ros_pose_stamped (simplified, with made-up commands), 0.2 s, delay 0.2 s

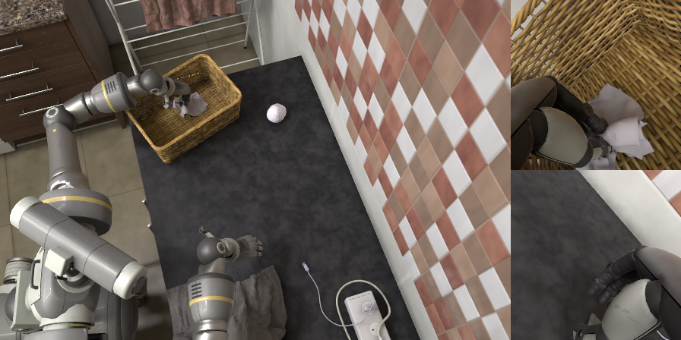R 690 75 107, 0 0 -100, 94 34 0, 28, tips 13 19 104, 18 60 106, 3 60 105, -10 60 103, -23 61 92. L 521 629 60, -10 -6 -99, -85 -51 12, 0, tips 12 -34 104, 20 -41 105, 2 -40 106, -11 -38 102, -23 -40 92. Camera 708 -334 1529, 2 42 -91, 99 -10 -2
right_pose: {position: {x: 0.6901, y: 0.0750, z: 0.1069}, orientation: {x: 0.573, y: 0.820, z: 0.001, w: 0.001}}
right_gripper: {position: 0.0285}
right_thumb: {thumb_x: 0.0127, thumb_y: 0.0188, thumb_z: 0.1042}
right_index: {index_x: 0.0175, index_y: 0.0601, index_z: 0.1058}
right_middle: {middle_x: 0.0030, middle_y: 0.0597, middle_z: 0.1048}
right_ring: {ring_x: -0.0102, ring_y: 0.0598, ring_z: 0.1025}
right_little: {little_x: -0.0231, little_y: 0.0613, little_z: 0.0920}
left_pose: {position: {x: 0.5205, y: 0.6291, z: 0.0597}, orientation: {x: 0.868, y: -0.493, z: -0.028, w: 0.053}}
left_gripper: {position: 0.0000}
left_thumb: {thumb_x: 0.0120, thumb_y: -0.0337, thumb_z: 0.1044}
left_index: {index_x: 0.0204, index_y: -0.0414, index_z: 0.1054}
left_middle: {middle_x: 0.0024, middle_y: -0.0402, middle_z: 0.1059}
left_ring: {ring_x: -0.0106, ring_y: -0.0380, ring_z: 0.1023}
left_little: {little_x: -0.0233, little_y: -0.0400, little_z: 0.0916}

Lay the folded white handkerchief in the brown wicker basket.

right_gripper: {position: 0.0287}
right_thumb: {thumb_x: 0.0127, thumb_y: 0.0183, thumb_z: 0.1044}
right_middle: {middle_x: 0.0030, middle_y: 0.0596, middle_z: 0.1048}
right_ring: {ring_x: -0.0102, ring_y: 0.0599, ring_z: 0.1025}
right_little: {little_x: -0.0238, little_y: 0.0615, little_z: 0.0919}
left_pose: {position: {x: 0.4926, y: 0.6117, z: 0.0472}, orientation: {x: 0.865, y: -0.491, z: -0.049, w: 0.090}}
left_gripper: {position: 0.0004}
left_thumb: {thumb_x: 0.0151, thumb_y: -0.0521, thumb_z: 0.0962}
left_index: {index_x: 0.0165, index_y: -0.0303, index_z: 0.1004}
left_middle: {middle_x: 0.0035, middle_y: -0.0340, middle_z: 0.1025}
left_ring: {ring_x: -0.0106, ring_y: -0.0379, ring_z: 0.1023}
left_little: {little_x: -0.0234, little_y: -0.0400, little_z: 0.0916}
